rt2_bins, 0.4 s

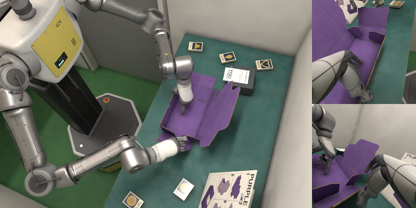R 673 -151 118, 14 46 -88, 76 51 39, 40, tips 13 11 128, 16 87 127, 7 47 81, -11 43 71. L 581 75 39, -44 8 -90, -69 61 39, 66, tips 10 1 134, 17 -115 133, 7 -47 80, -11 -44 71. Base. Camera 874 -486 1188, -29 39 -87, 91 39 -13

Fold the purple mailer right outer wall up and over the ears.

0 142 128 135 156 157 85 142 127 123 129 128 130 131 128 128 128 128 128 128 128 128 128 128 127 129 83 128 128 128 128 134 130 128 128 128 128 128 128 128 128 128
